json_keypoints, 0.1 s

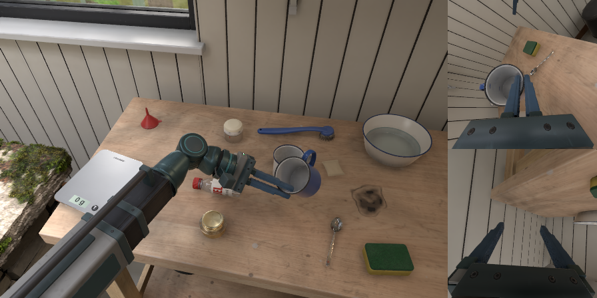R 808 -170 138, 90 0 -43, 0 100 0, 80. L 660 248 144, 68 -62 -41, -62 -18 -76, 8. Camera 298 -104 767, 35 62 -70, 85 -53 -4
{"right": {"points": [700.1, -170.0, 189.8, 808.3, -220.2, 138.2, 808.3, -120.2, 137.9]}, "left": {"points": [579.2, 322.4, 192.8, 651.5, 246.0, 133.6, 668.8, 251.0, 154.7]}}

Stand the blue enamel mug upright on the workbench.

{"right": {"points": [700.0, -170.0, 189.8, 808.2, -220.2, 138.2, 808.3, -120.2, 137.9]}, "left": {"points": [565.3, 328.9, 193.5, 637.2, 249.3, 139.0, 651.1, 255.3, 152.1]}}
